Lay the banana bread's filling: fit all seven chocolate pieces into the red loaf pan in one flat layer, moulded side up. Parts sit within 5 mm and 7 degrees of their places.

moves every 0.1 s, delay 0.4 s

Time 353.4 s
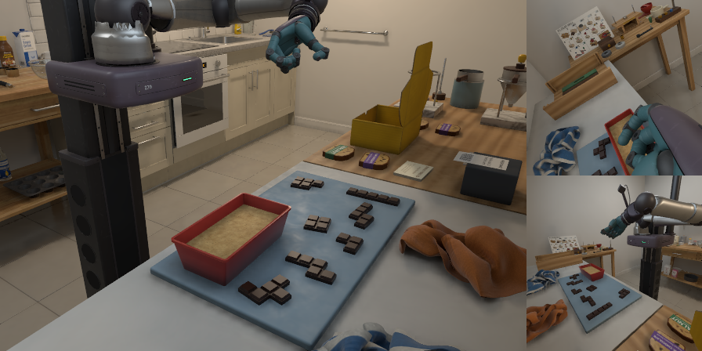C524 R522533453540554426409514462027t516517608i516575607m506543574r490540566l479539559e469512570

R516516536512482507500e490477500
R509510523508488505500
R504505512
hold
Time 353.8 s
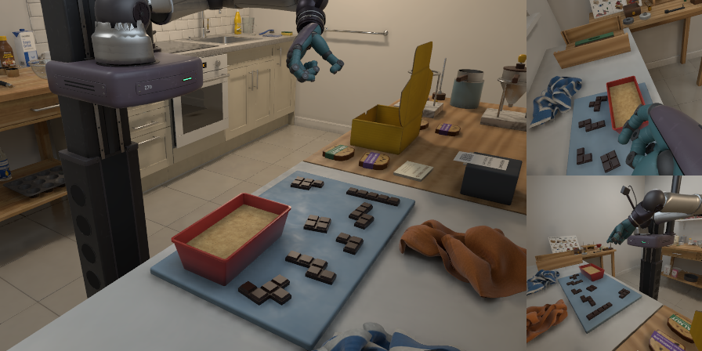C524 R533543468552570451421517441028t516517607i516577608m506543574r490540566l479539559e464500572

hold
hold
R498499499
hold
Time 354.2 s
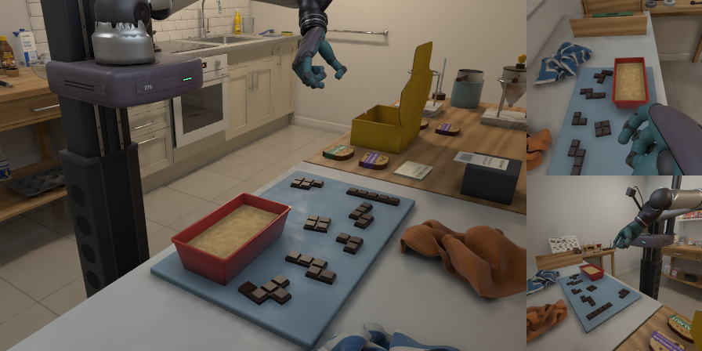C524 R538547478553579468430519431028t516517607i516577608m507543574r490540566l479539559e461493572

R498501495500499500500
R497506487500495500500
R496512475500492500500
R494518462500489500500
R494522453500488500500
R493525448500487500500
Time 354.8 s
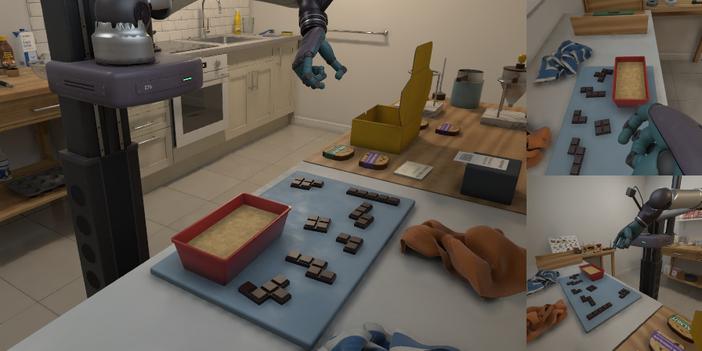C524 R538548478553579469431520431028t516517607i516577608m507543574r490540566l479539559e461493572

R493525450500488500500
R494522457500489500500
R495516467500492500500
R496508481
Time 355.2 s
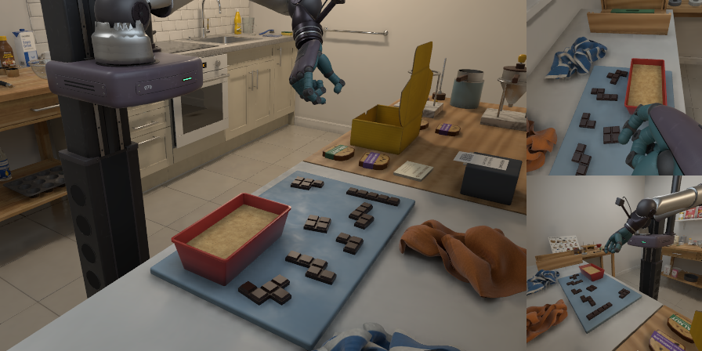C524 R537554466557579476440520422028t516517607i516577608m507543574r490540566l479539559e466489568

hold
R498500498
hold
hold
